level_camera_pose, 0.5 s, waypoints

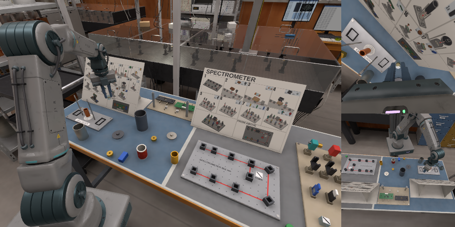R -332 458 738, 0 100 0, 90 0 44, 15. Base. Camera 595, -1 62 78, 100 1 0
R417614434500600500590500544015 B500500500

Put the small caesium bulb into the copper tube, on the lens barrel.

R388621428500600500590500544012
